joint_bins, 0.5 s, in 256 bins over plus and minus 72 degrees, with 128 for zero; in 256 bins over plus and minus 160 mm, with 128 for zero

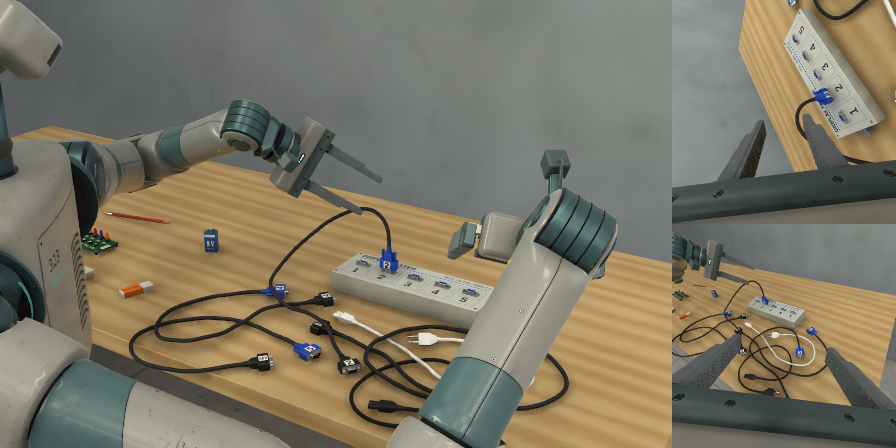R joints 67 18 -29 85 -85 90 -19, 677 -4 292, -1 86 -52, 96 -13 -23, 128. L joints 1 73 15 141 -137 85 -30, 537 499 198, 78 23 -58, -54 -20 -82, 56. Torso joints 618. Camera 413 -1024 780, 4 92 -39, 100 -5 -2

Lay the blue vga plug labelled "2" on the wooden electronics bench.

128 128 128 128 128 128 128 255 162 123 83 129 116 144 102 112 128
